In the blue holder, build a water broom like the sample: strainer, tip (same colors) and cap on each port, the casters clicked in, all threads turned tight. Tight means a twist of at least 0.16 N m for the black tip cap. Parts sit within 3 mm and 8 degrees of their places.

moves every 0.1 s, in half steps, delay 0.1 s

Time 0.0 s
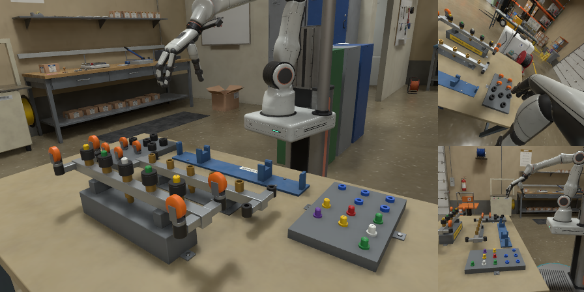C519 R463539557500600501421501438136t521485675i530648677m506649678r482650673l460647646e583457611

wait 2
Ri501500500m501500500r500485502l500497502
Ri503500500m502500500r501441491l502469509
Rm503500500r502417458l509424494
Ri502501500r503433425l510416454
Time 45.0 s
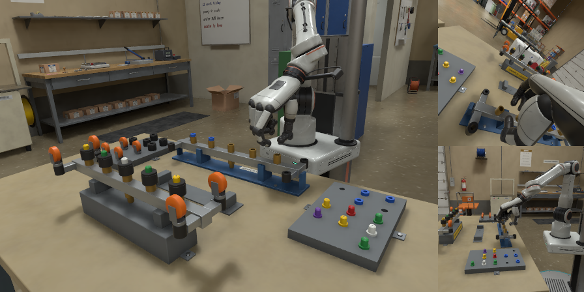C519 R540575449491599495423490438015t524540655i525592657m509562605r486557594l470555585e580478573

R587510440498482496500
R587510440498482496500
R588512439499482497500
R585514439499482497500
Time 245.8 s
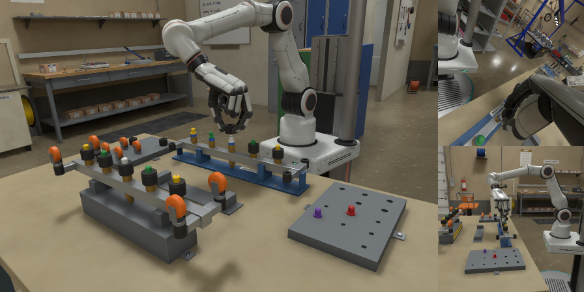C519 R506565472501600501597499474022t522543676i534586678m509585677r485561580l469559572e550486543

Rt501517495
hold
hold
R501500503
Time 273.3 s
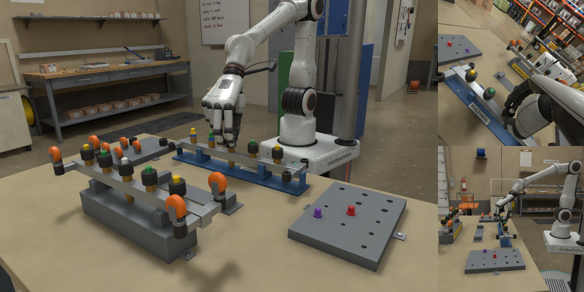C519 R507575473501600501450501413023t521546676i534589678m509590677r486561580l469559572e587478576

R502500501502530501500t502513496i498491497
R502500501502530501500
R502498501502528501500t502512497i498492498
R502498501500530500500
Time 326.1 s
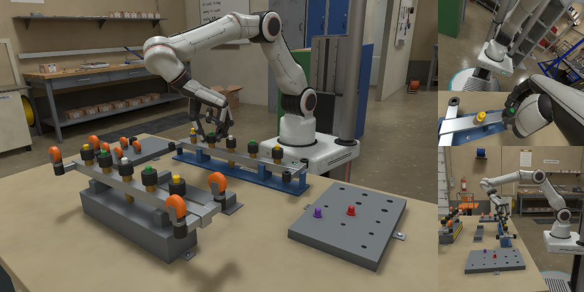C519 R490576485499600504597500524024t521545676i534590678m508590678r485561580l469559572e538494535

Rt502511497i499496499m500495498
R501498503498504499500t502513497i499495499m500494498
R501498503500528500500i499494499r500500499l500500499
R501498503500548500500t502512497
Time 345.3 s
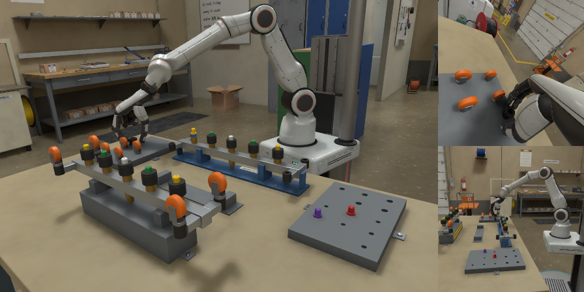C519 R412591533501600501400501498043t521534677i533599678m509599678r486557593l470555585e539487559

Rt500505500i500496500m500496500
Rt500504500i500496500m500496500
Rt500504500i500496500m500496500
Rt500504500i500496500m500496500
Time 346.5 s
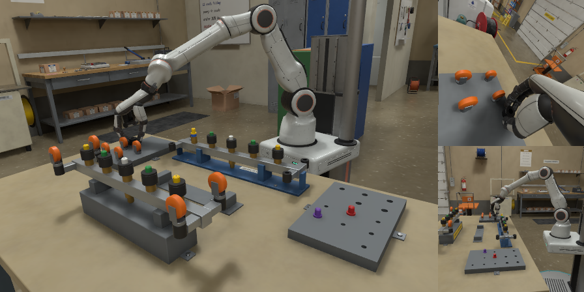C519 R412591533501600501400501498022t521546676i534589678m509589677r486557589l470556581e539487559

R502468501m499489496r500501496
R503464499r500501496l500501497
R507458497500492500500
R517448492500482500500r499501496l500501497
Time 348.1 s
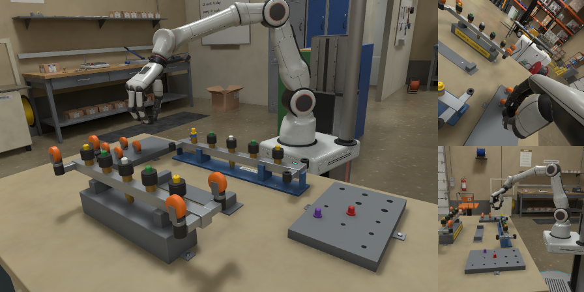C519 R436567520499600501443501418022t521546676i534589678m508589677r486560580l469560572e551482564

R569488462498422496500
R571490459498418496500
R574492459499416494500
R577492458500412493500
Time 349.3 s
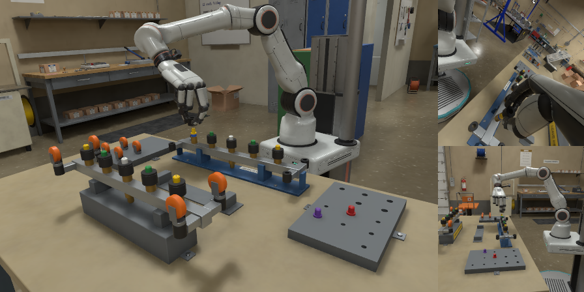C519 R475564498501600500584500445022t521546676i534589678m508589677r486560580l469560572e539489551

hold
hold
Rt504523493i498488496r499501499
R503500502
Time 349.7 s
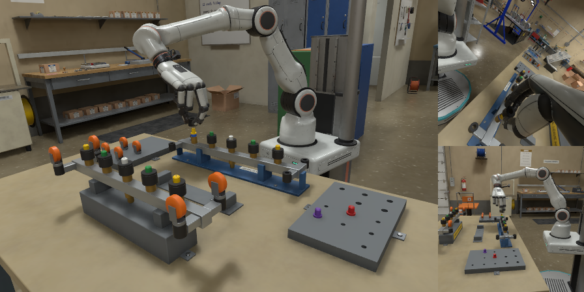C519 R475564498502600501583499445022t521546676i534589678m508589677r486561580l469560572e538489551

hold
hold
hold
R501508503502500501500
R501520503503500502500
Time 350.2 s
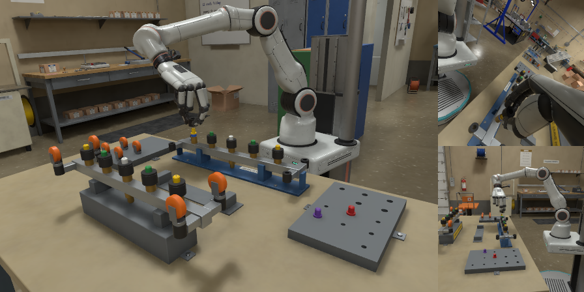C519 R475565498502600501583499445022t521546676i534589678m508589677r485561579l469560572e538489551

R502524501
R502522501
R502520501500500500500
R501516503
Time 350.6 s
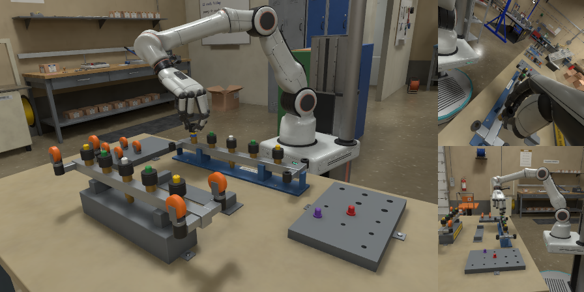C519 R475570498501600503583500445022t521546676i534589678m508589677r485561579l469560572e538489551

R501512503
R503512502
R503510502
R502508501
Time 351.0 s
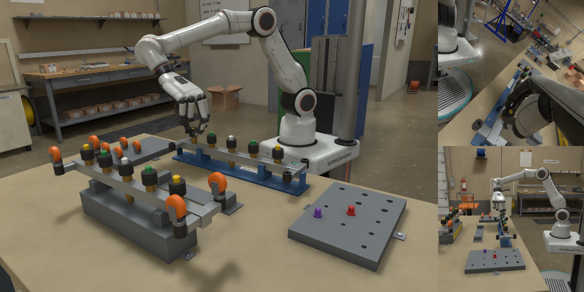C519 R475574498501600503583500445022t521546676i534589678m508589677r485561579l469560572e537490550

R502504501
hold
hold
R502500504500530500500t503519494i498490497m500491497
R502500504500560500500t503516496i498491498m500493498
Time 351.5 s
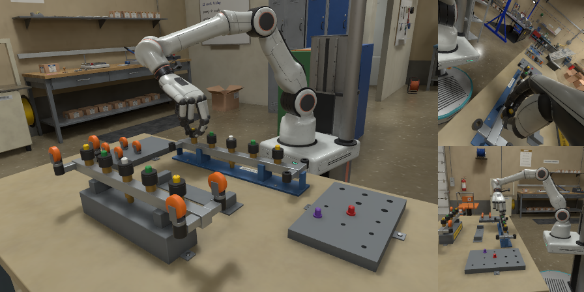C519 R475574498501600503582500442021t521546676i534589677m508589677r485561579l469560572e539489552

R502500504500574500500t503514496i498492498m500494498
R502500504499578502500t503512497i499493498
R504500505498580503500t503510497i499494498m500495498
R504500505498580503500t502509498m500496499
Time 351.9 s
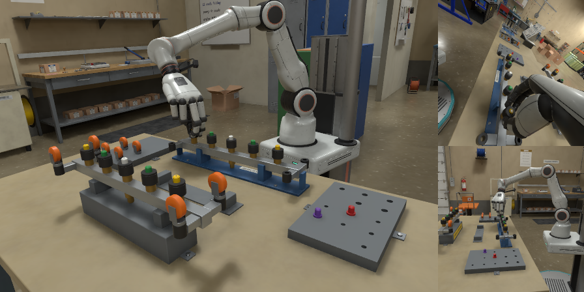C519 R475574498503600503545501411022t522545676i533589678m508589677r485561579l469560572e548484557

R505500503498578503500
R503500502499574504500t502510497m500495498
R503500502501568503500t502511497
R503500502501564503500
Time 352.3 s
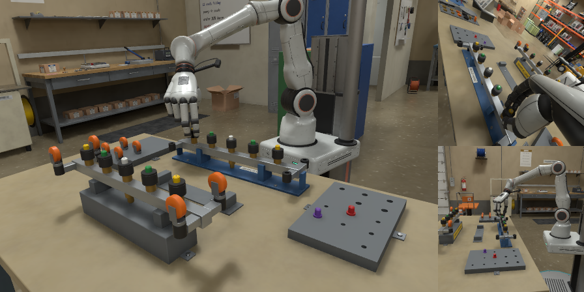C519 R476574498503600501489501401023t521545676i533589678m508589677r485561579l469560572e565479563

R503500502499558504500t502513497i499492498m500494498
R503500502499552504500t502514496m500493498
R503500502501546503500
R502500501501540503500
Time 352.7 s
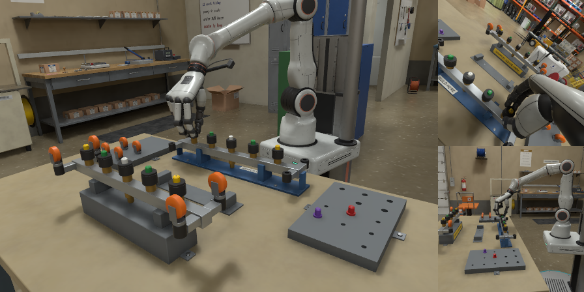C519 R476574498503600500447501415022t522546676i534589678m508589677r485561579l469560572e578477567

R502500501501536503500t502512497
R502500501502534501500m500494498
R502500501502532501500t502511497
R502500501502530501500
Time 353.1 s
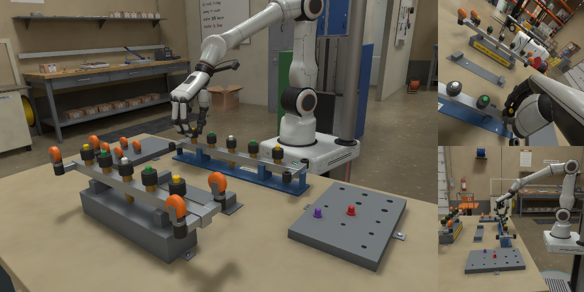C519 R476574498502600499425501434022t522546676i534589678m509589677r485561579l469560572e584478570

R502500501502528501500t501510497i498493498
R502500501502528501500m500495498
R502500501500530500500
R502502501500530500500t502511497m500494498
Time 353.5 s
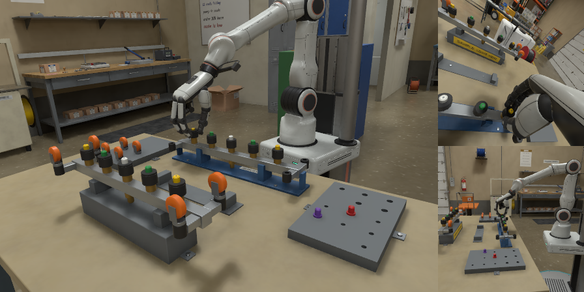C519 R476574498501600499412500452023t522545676i533589678m509589677r485561579l469560572e585478571

R502502501503532499500t502513497i499492498
R502500501503536499500
R502502501500542500500i499491498m500493498
R502502501500548500500m500494498
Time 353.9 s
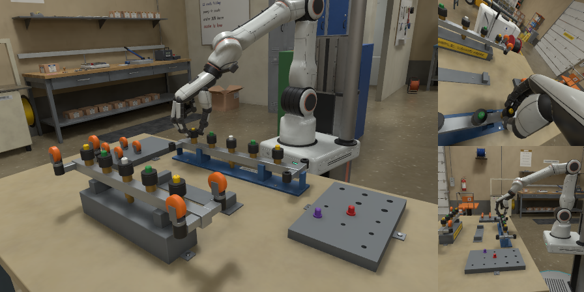C519 R476574497500600499403500476023t522546676i534589678m509589677r485561579l469560572e585478572

R500502500503560499500t501511497i498493498
R500502500503574499500t501509498m500495499
R500502500503582499500t500508498i498494498m500496499
R500502500501586498500t500508498i499495499m500497499
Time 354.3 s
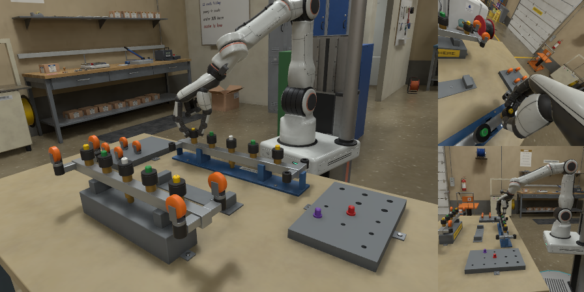C519 R476574497498600499404498529023t522545677i533589678m509589678r485561579l469560572e576478564

R500502500502590497500t500507498i499496499m500498499
R498502499502594497500t501506498
R498502499502596497500t501506499i499497499r500500501
R500502500502598497500l501499501
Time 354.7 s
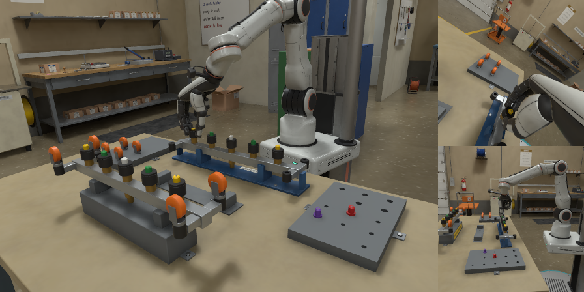C519 R475574497497600500444498583024t521543677i533589678m509589678r485561580l469560572e562482547

R500502500501602496500t502510498i500496499m500497499
R497502501499604497500r500500499
R499502502499604497500t502508498i500497499m500498499l500500499
R499502502498604496500t502507498
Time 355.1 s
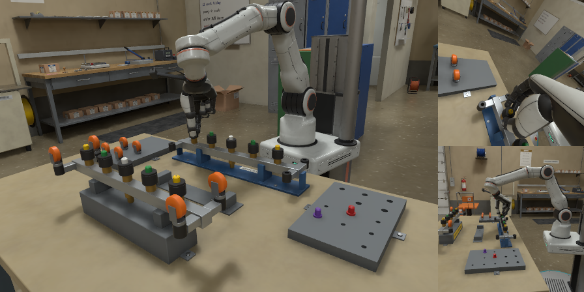C519 R475574497496600502518499598023t520544677i534588678m509589678r486561580l469559573e545491534

R499502502498604496500t502506499i499498499r500500501l501500500
R498502503498602496500m500498499l501500502
R498502503497596498500t503508498i499497499m500497499l501500501
R499500504497588498500t503509498i499496499r500501499
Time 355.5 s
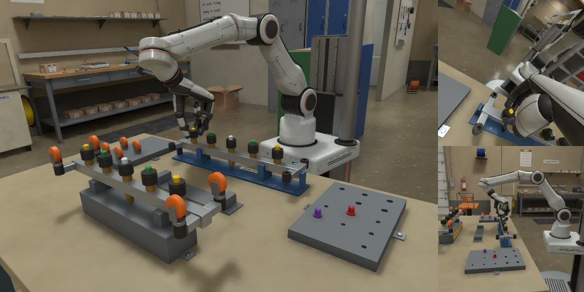C519 R475574497498600504582499557024t521544677i533589678m509589677r486560581l469559573e533498534

R501500503497578498500m500496499l500500499
R501500503496570499500t503510498
R501500503494566501500
R501500503494558501500
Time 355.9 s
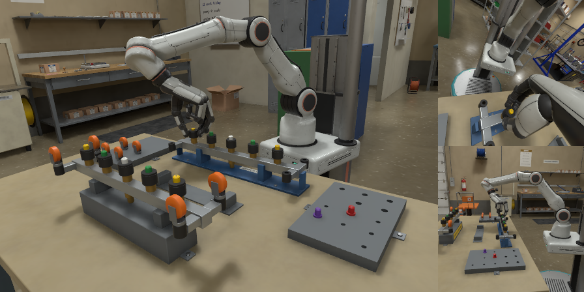C519 R475575498500600505600500503023t521544677i533588678m509589677r486561580l469559573e531497541

R501500503496534499500r499500499
R501500503
Rt503508498
Ri500497499
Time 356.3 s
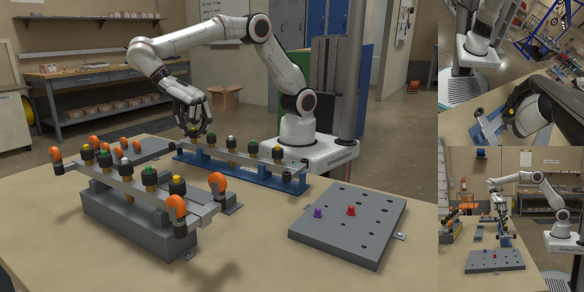C519 R475575498501600504598500482023t521544677i533588678m509589678r485561580l468559573e532495543

Rt502506498i500498499m500498499
R501498503497498501500t501502500i500499500m500499500
R501498503497494501500t500499500i500501500m500501500
R499498502497492501500t500499500i500501500m500501500
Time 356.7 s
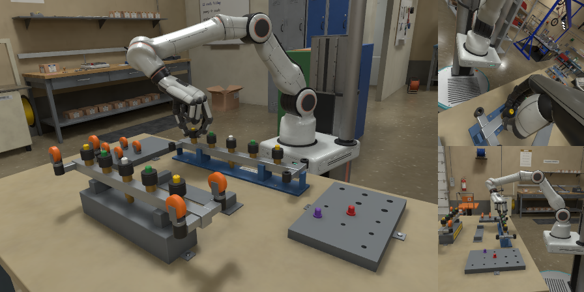C519 R475575498501600504598500482024t521544677i533589677m509589678r485561580l468559572e532495544

R500498500497488501500t500498500i500502500m500502500
R500498500500470500500t500498500i500503500m500502500
R501498498500448500500t500495500i500505500m500505500r500499502l500499502
R502500497500436500500t501496500i500503500r500498506l500500504
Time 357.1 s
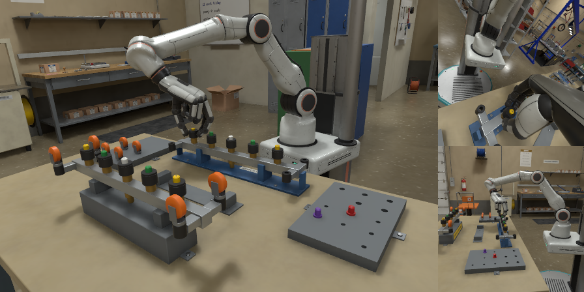C519 R475574498500600503600500500030t520541677i533592678m509593678r485561580l468559573e531497540

R502500497500426500500m500502500r500498505l501499504
R501500498501416498500i500501500r500498509l502498507
R504500498503406499500m500499500l501499505
R506502499503400499500r500499506l500500504
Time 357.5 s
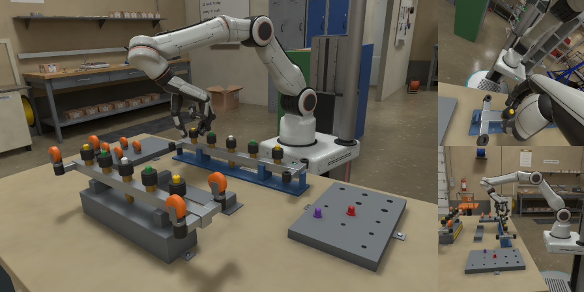C519 R474574498499600502583500556036t521538677i533595678m509596678r485558589l469557580e535497534

R506500499503394499500l500500502
R504498501502392501500r500500502l501500502
R504496501502392501500
R504496501502394501500l501499501
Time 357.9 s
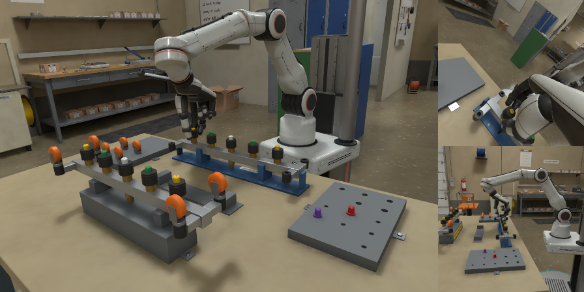C519 R475575497498600501527499596036t521538677i533595678m509595678r485557593l469557583e545491534

R506498499500392500500
R504498501500394500500l500499501
R503496502499398502500
R505496503497402501500
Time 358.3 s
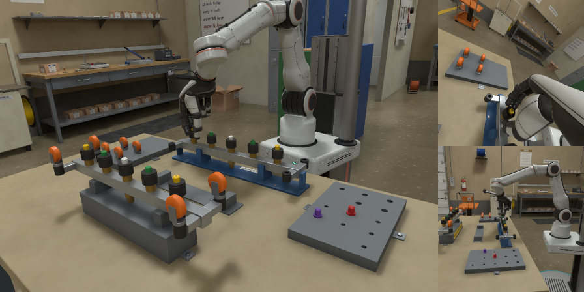C519 R475574497499600501441498581036t521538677i533595678m509595678r486557593l469556584e565480551

R505496503497404501500
R505498503496408502500
R503498502496412502500
R502496504496424502500
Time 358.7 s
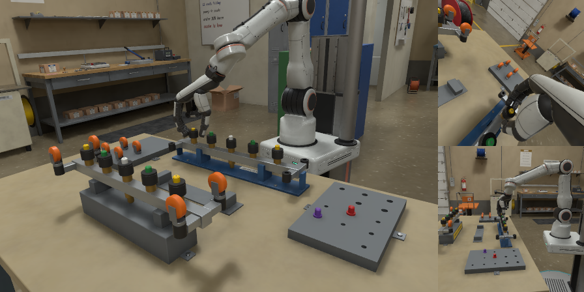C519 R475574497500600501404500530036t521538677i533595678m509595678r486557593l469556584e576478564

R502496504497434501500
R502498504497446501500
R501498503496456502500
R499498502496462502500
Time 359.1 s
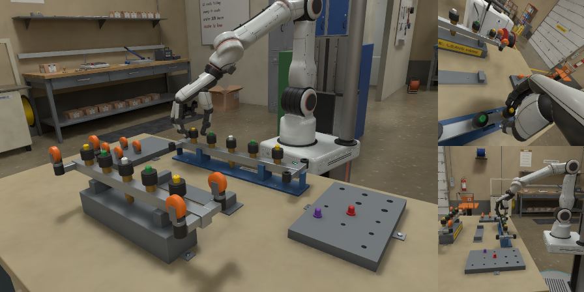C519 R476575497501600501402501479036t521538677i533595678m509595678r485557593l469556584e583478571

R499496502497466501500
R499498502497470501500
R499498502497470501500
R498498503498470499500
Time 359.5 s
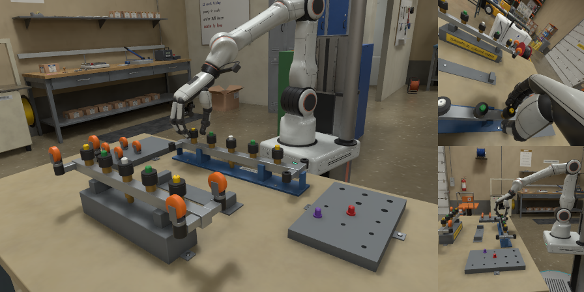C519 R476575498500600501413501451036t521538677i533595678m509595678r486557593l469556584e585478571

R499498502498470499500
R499498502498470499500
R499498502498468499500
R499498502496464499500
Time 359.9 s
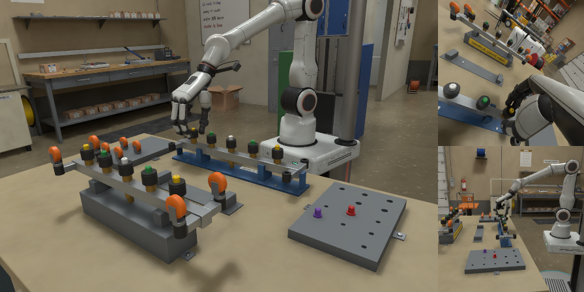C519 R476575498501600501427502432036t521538677i533595678m509595678r486557593l469556584e583478569

R499498502496462499500
R499498502498456499500
R499500502498450499500
R499500502499444497500
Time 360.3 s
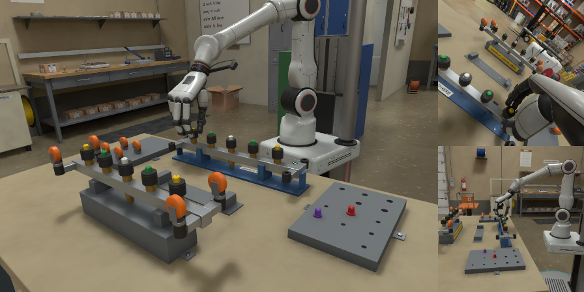C519 R476575498501600501448501415036t521538677i533595678m509595678r486557593l469556584e579477567

R497498501499440497500
R497500501499434497500
R499500502499428497500
R499500502499420497500
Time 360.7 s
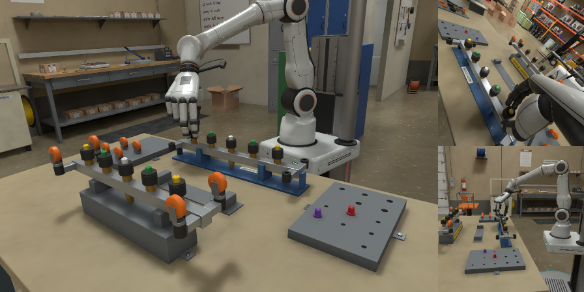C519 R476575498501600501499501400036t521538677i533595678m509595678r486557593l469556584e562479562

R497500501501418496500
R497502501501418496500
R498500499502416497500
R500500500502422497500
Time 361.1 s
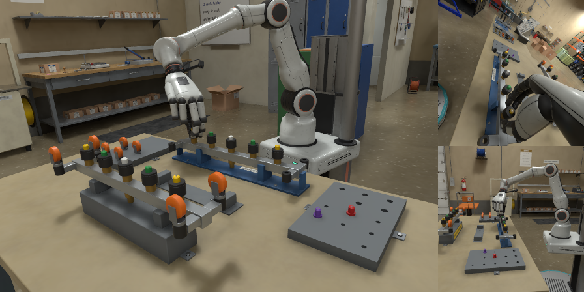C519 R475575498500600501551501414036t521538677i533595678m509595678r486557593l469556584e548484557

R500500500503432495500
R500500500503458495500
hold
R502500501
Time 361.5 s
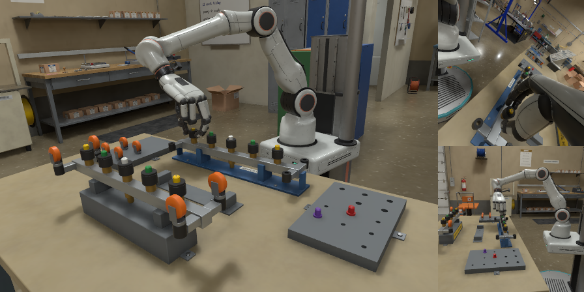C519 R475575498501600501585500448036t521538677i533595678m509595678r486557593l469556584e537490550

hold
Rt500504500i500499500m500497500
R501498503499504502500t500506500i500496500m500495500
R501498503499506502500m500495500
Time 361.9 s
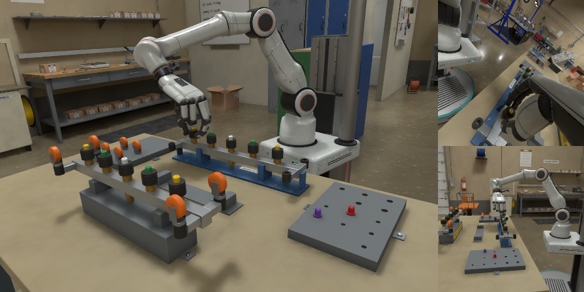C519 R475575498502600502585500448035t521538677i533595678m509594678r486557593l469556584e536491550

R501498503499508502500t500503500i500496500m500496500
R502500501499508502500t500502500i500496501m500500499
R501500503499506502500t500504499i500499500m500497499
R501498503500510500500t501509498i500498499m500495498r500500496l501501497
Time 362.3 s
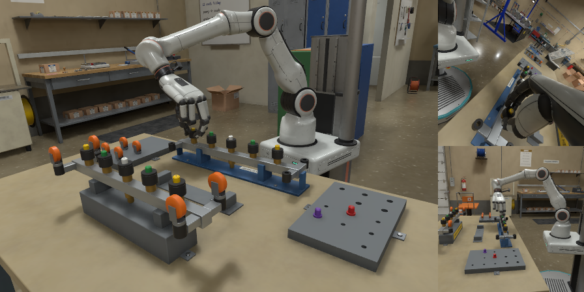C519 R475575498501600502582500443026t521543677i534591678m509591678r486557593l469556584e538490551

R501498503500534500500t501510497i499497498m499494498l501501496
R503498502499562502500t501508498r500500496
R505498503499576502500t501508498i499496499r500500496l501501497
R503496502499582502500t501512497i499495499m500493498r500501496l501501497
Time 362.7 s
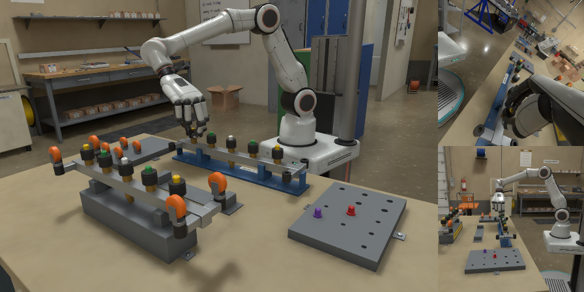C519 R475575498501600502566501425023t521546676i533591677m508590678r486557590l470557581e543486554

R503496502499584502500t502514496i499493498m500492497r500501496l501501497
R505496503499582504500r500501496l500501497
R505498503499580504500t502514496i499493498m500491497r500501496l500501497
R503496502498574506500r500501496l500501497
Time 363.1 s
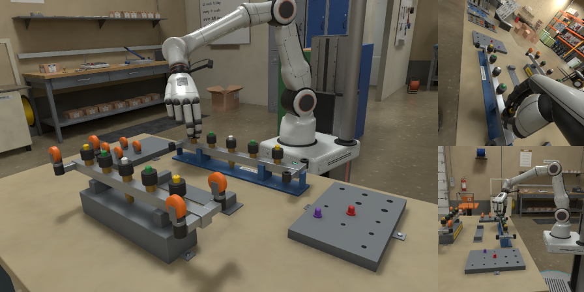C519 R475575498503600503510502401023t521546676i533590677m509590677r486558585l470558576e559480561

R503496502499566504500r500501497l500501497
R503498502499560504500
R503498502499554504500t501513496m500492497r499502498
R503496502501548503500t501512497m500493498
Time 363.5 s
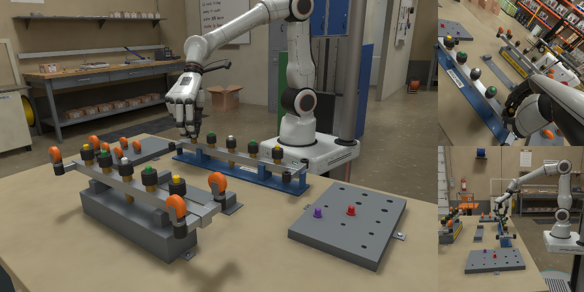C519 R476575498502600502459502409022t522546676i533590677m509590678r486559581l469559573e575478566

R502496501501544503500
R502498501501540503500i499494499r500501499
R503498502501534503500t501511497
R503498502502532501500t500510498i499495499m500494498
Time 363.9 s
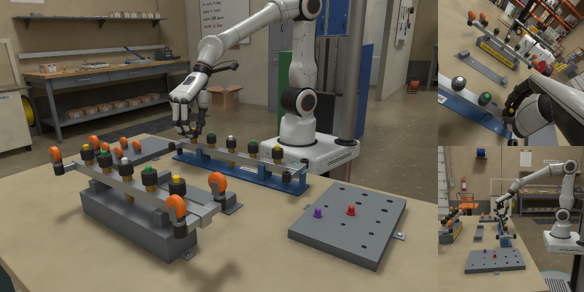C519 R476575498501600501428501430023t522546676i534590678m509590678r486561579l469560572e583478570

R502498501502532501500t500508498i499496499
R502498501502530501500t500507498m500495498
R502498501502530501500t500505499i499497499m500496499
R502498501502530501500t500504499i500498499m500497499r500500501
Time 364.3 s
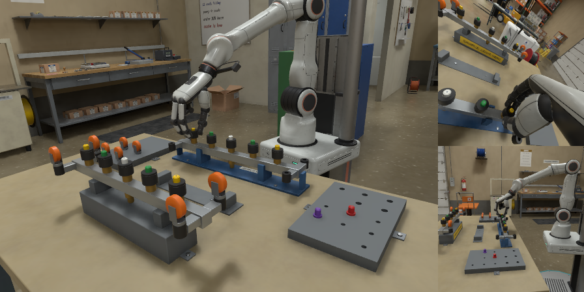C519 R476575498501600501414501449023t521546677i534591678m509590678r486561579l469560572e585478571

R502500501502532501500t500503499l501499501
R502500501500534500500r500499502l501499502
R502498501500540500500t500504499m499496499r500499502l501499502
R503500499503546499500t501507498i499496499m499494498r500500501
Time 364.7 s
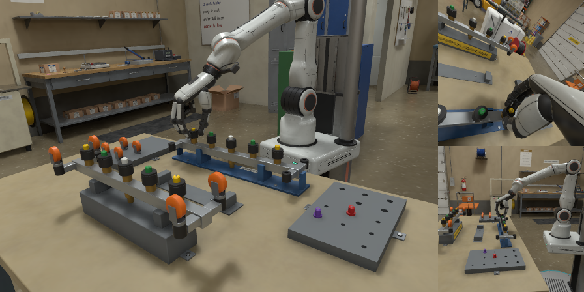C519 R476575498500600500404500473024t521545676i534591678m509591678r486560581l469559574e584478571

R503500499503554499500t501509498i499495499r500501499l500500499
R501498498502566501500r499501498
R500498500502578501500i499494499m500494498l500501498
R498500499503588499500i499495499
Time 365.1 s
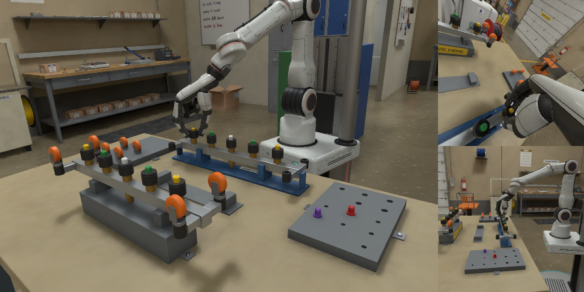C519 R476574497499600500401499510023t522546676i534591678m509590678r486560581l469559573e580477568

R499500497501594498500t500507498i499497499m500496498r500501499
R499500497502596497500t500505498i499498499m500497499
R498500499502598497500t500504499i499499499m500498499r500500501l501499501
R498500499502600497500r500499502l501499502
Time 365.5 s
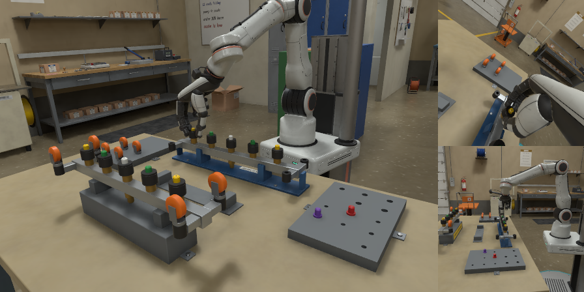C519 R475574497498600500437499578024t521545676i534590678m509589678r486561580l469559572e563481549

R500500500502604497500t501508498i499497499m500497498
R500502500501608496500t502511497i499496499m500495498r500501500l501500500
R497502501499608497500t502512497i499495499r500501498
R497502501499608497500t502513497i499494499l500501499
